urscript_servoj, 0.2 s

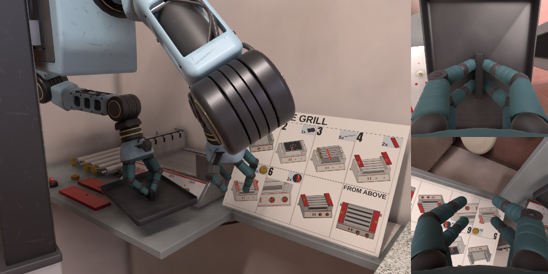R joints -3 57 -50 137 9 -68 -55, 322 -159 142, 44 14 -89, -53 84 -13, 36, tips 19 -26 131, 19 26 131, -19 26 131, -19 -26 131. L joints -6 43 -61 129 14 -70 68, 202 66 80, 10 -28 -96, -99 -1 -10, 5, tips 19 10 130, 19 -11 131, -19 -11 130, -19 11 130. Torso joints 902. Base. Camera -187 -763 445, 56 79 -24, 82 -58 -1
servoj([-0.0525, 0.9942, -0.8728, 2.3878, 0.1508, -1.1870, -0.9624]) # right
rq_move(174) # right
set_thumb([0.019, -0.026, 0.131]) # right
set_index([0.019, 0.026, 0.131]) # right
set_middle([-0.019, 0.026, 0.131]) # right
set_ring([-0.019, -0.026, 0.131]) # right
servoj([-0.1098, 0.7531, -1.0651, 2.2478, 0.2463, -1.2211, 1.1782]) # left
rq_move(243) # left
set_thumb([0.019, 0.010, 0.130]) # left
set_index([0.019, -0.011, 0.131]) # left
set_middle([-0.019, -0.011, 0.130]) # left
set_ring([-0.019, 0.011, 0.130]) # left
set_torso([0.902])
set_base([0.000, 0.000, 0.0000])

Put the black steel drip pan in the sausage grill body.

servoj([-0.0531, 0.9951, -0.8724, 2.3878, 0.1513, -1.1852, -0.9619]) # right
rq_move(173) # right
servoj([0.0334, 0.7783, -1.1381, 2.3435, 0.2623, -1.3506, 0.9033]) # left
rq_move(255) # left
set_thumb([0.019, -0.012, 0.117]) # left
set_index([0.019, 0.023, 0.107]) # left
set_middle([-0.019, 0.023, 0.107]) # left
set_ring([-0.019, -0.023, 0.108]) # left
set_base([0.000, 0.000, 0.0001])
